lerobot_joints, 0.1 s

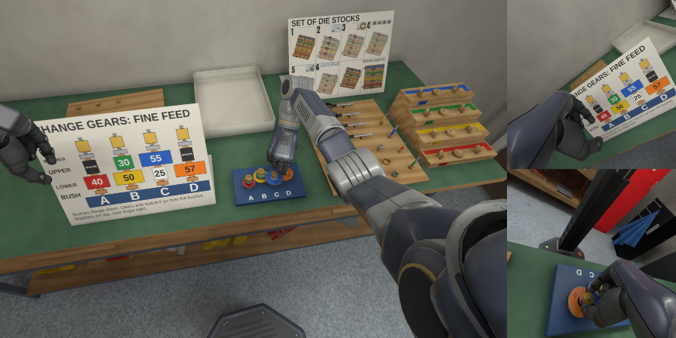R joints 14 58 -30 30 46 -116 -144, 513 -221 60, -1 0 -100, -85 52 1, 6, tips 15 31 124, 16 61 125, 6 43 72, -10 40 64, -21 39 57. L joints 76 95 -66 122 80 -83 48, 423 258 348, 0 0 -100, -100 0 0, 14, tips 15 -27 124, 15 -67 126, 7 -44 74, -10 -40 66, -21 -39 59. Torso joints 682. Base. Head -14 54. Camera 105 -17 683, 56 -14 -81, -25 -97 0
{"right_j1.pos": 14.1, "right_j2.pos": 57.8, "right_j3.pos": -30.1, "right_j4.pos": 30.0, "right_j5.pos": 46.0, "right_j6.pos": -115.8, "right_j7.pos": -144.0, "right_grip.pos": 6, "right_thumb_x.pos": 15.0, "right_thumb_y.pos": 31.2, "right_thumb_z.pos": 123.9, "right_index_x.pos": 15.5, "right_index_y.pos": 60.7, "right_index_z.pos": 125.1, "right_middle_x.pos": 6.4, "right_middle_y.pos": 43.3, "right_middle_z.pos": 71.9, "right_ring_x.pos": -10.0, "right_ring_y.pos": 39.8, "right_ring_z.pos": 63.6, "right_little_x.pos": -21.2, "right_little_y.pos": 38.9, "right_little_z.pos": 57.0, "left_j1.pos": 75.8, "left_j2.pos": 95.5, "left_j3.pos": -65.7, "left_j4.pos": 122.0, "left_j5.pos": 80.1, "left_j6.pos": -82.7, "left_j7.pos": 47.7, "left_grip.pos": 14, "left_thumb_x.pos": 15.2, "left_thumb_y.pos": -26.7, "left_thumb_z.pos": 124.4, "left_index_x.pos": 15.2, "left_index_y.pos": -67.4, "left_index_z.pos": 125.5, "left_middle_x.pos": 6.5, "left_middle_y.pos": -43.7, "left_middle_z.pos": 73.8, "left_ring_x.pos": -9.8, "left_ring_y.pos": -40.0, "left_ring_z.pos": 66.0, "left_little_x.pos": -21.0, "left_little_y.pos": -38.5, "left_little_z.pos": 59.5, "t1.pos": 681.9, "forward.pos": 0.0, "left.pos": 0.0, "turn_left.pos": 0.0, "pan.pos": -14.3, "tilt.pos": 54.4}

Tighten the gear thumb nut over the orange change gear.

{"right_j1.pos": 15.0, "right_j2.pos": 57.0, "right_j3.pos": -28.5, "right_j4.pos": 31.5, "right_j5.pos": 46.5, "right_j6.pos": -115.3, "right_j7.pos": -140.1, "right_grip.pos": 0, "right_thumb_x.pos": 16.1, "right_thumb_y.pos": 45.7, "right_thumb_z.pos": 119.4, "right_index_x.pos": 17.6, "right_index_y.pos": 46.4, "right_index_z.pos": 120.4, "right_middle_x.pos": 6.4, "right_middle_y.pos": 43.3, "right_middle_z.pos": 68.9, "right_ring_x.pos": -10.0, "right_ring_y.pos": 39.8, "right_ring_z.pos": 60.6, "right_little_x.pos": -20.2, "right_little_y.pos": 39.9, "right_little_z.pos": 54.0, "left_j1.pos": 75.9, "left_j2.pos": 95.5, "left_j3.pos": -65.6, "left_j4.pos": 122.1, "left_j5.pos": 80.2, "left_j6.pos": -82.7, "left_j7.pos": 47.7, "left_grip.pos": 14, "left_thumb_x.pos": 15.1, "left_thumb_y.pos": -26.8, "left_thumb_z.pos": 124.4, "left_index_x.pos": 15.1, "left_index_y.pos": -66.8, "left_index_z.pos": 125.5, "left_middle_x.pos": 6.4, "left_middle_y.pos": -43.0, "left_middle_z.pos": 73.8, "left_ring_x.pos": -9.9, "left_ring_y.pos": -40.4, "left_ring_z.pos": 65.8, "left_little_x.pos": -21.4, "left_little_y.pos": -39.0, "left_little_z.pos": 58.7, "t1.pos": 681.9, "forward.pos": 0.0, "left.pos": 0.1, "turn_left.pos": 0.0, "pan.pos": -14.2, "tilt.pos": 54.4}
